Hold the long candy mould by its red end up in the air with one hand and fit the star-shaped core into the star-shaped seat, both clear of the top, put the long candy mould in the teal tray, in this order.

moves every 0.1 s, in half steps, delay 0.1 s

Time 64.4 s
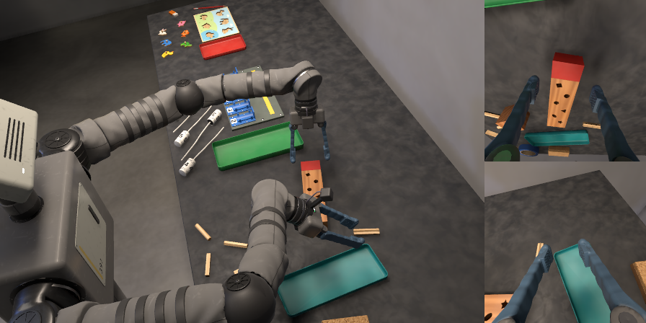C546 R536744412579561499504494400045e474672334 L512754491499597474600500497088e429692504

R560526529510516478500e486516585
R535514519505510485500e490512553
R517506509
hold
hold
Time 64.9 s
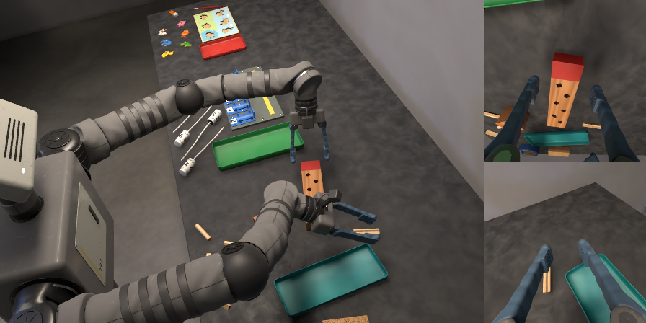C546 R546749417586550494493500400045e472675351 L512755491499597474600500497088e429692504

hold
L500512500
L500526500
L500548500
L502564499
L502568499
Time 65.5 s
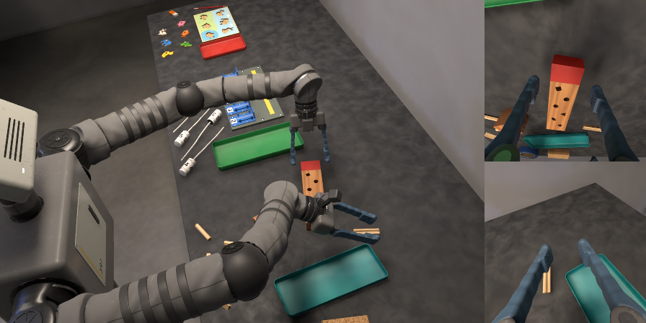C546 R546749417586550494493500400045e472675351 L512758491500597474600500497088e429694503

L502562499
L501544502
L500528500
L500514500
L500506500
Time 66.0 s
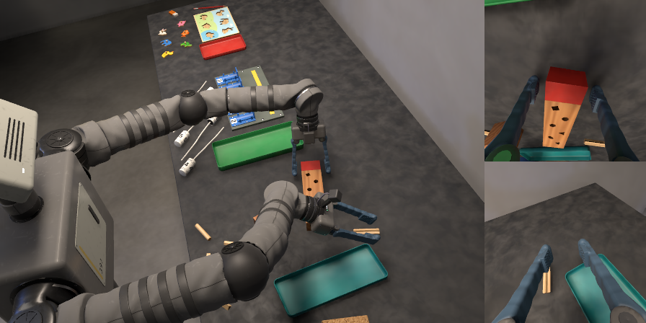C546 R546749417586550494493500400045e472675351 L513770491499596474600500497088e430700501

hold
L501500502500500500460
L500500500500500500460
L500500500500500500460
hold
L500500500500500500460
